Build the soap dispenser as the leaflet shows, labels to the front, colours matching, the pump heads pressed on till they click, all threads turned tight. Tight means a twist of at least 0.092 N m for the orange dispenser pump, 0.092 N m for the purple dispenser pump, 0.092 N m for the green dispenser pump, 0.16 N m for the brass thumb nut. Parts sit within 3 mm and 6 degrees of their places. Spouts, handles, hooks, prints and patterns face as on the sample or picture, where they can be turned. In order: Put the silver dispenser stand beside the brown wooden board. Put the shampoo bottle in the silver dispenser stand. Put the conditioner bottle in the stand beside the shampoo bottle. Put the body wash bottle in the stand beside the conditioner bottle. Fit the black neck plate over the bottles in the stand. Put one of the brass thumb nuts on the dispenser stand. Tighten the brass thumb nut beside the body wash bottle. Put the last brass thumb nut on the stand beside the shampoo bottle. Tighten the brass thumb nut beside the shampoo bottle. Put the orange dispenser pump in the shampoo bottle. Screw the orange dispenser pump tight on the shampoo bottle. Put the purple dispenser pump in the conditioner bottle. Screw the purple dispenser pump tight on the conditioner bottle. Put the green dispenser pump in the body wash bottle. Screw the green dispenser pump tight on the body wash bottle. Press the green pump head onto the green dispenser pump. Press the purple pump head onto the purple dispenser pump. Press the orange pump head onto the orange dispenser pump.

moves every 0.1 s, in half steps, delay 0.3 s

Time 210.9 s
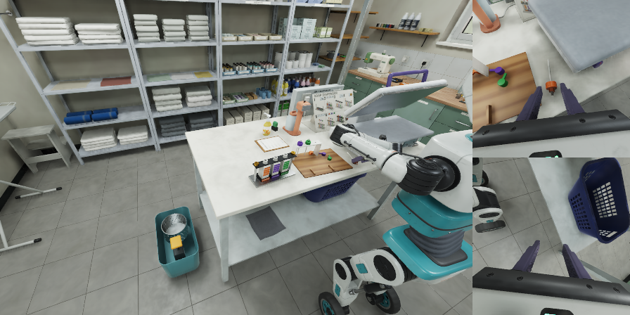C537 R777722454483593533517469594059e800658357 L689683488496576564600500506048e620609437

hold
L501502502
hold
L500500500500500500460
L500500500500500500460
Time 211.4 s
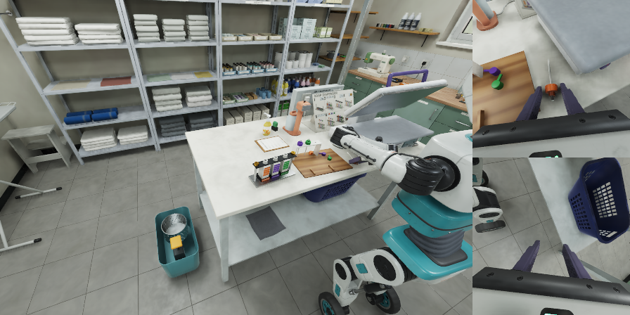C537 R777722454483593533517469594059e800658357 L689686491496577564600500507048e621611437

L500500500500500500460
L500500500500500500460
L500500500500500500490
L500500500500500500490
L500500500500500500490
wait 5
L499486498
L495472498499502503500e496474502
L479456495498506508500
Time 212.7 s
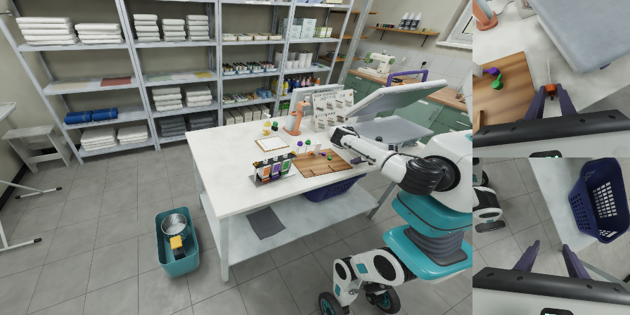C537 R777722454483593533517469594059e800658357 L689686491496577564600500507030e621611437

L459446488495508516500
L436438483491512525500
L418434479486516533500
L406432474483520536500e456418469
L402432471484522538500
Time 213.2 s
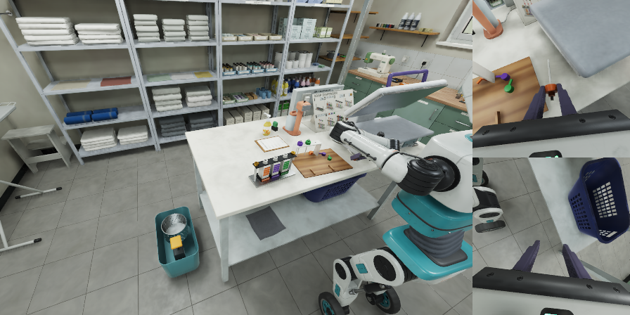C537 R777722454483593533517469594059e800658357 L680674489491578562599512500030e615600436

L401432472483520539500
L401432474480520538500
L401432474479522537500
L401432472476522536500
L401430472475520534500
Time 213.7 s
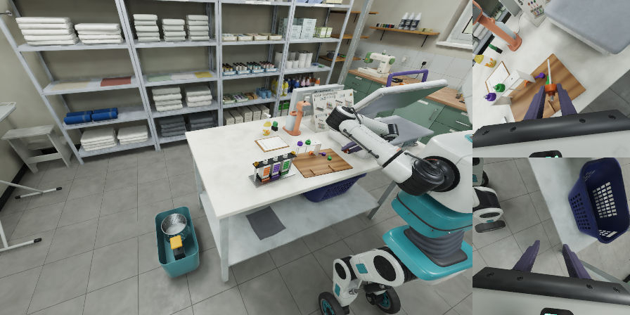C537 R777722454483593533517469594059e800658357 L657657482476581554589541479030e602580424

L401430472475520534500e466458441
L401432472475520534500e468464442
L400436471473520533500e471472443
L397450470471522530500
L394462469471522530500
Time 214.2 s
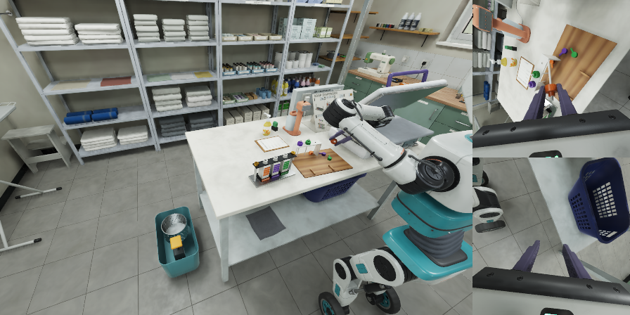C537 R777722454483593533517470594059e800658357 L629637474460581543565558451030e591569408

L387478468468520529500
L384490468467520527500
L382496469467520527500e472512449
L382498467467520527500
L383498466465520524500
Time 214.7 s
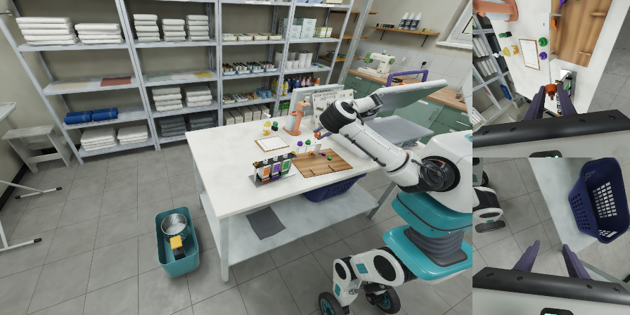C537 R777722454483593533517469594059e800658357 L599627466445578530536554424030e581569392

L383498466464518522500
L383498466462518523500
L386498467461518521500e487516464
L394500469465516519500e490512469
L409504475468514517500e489520476
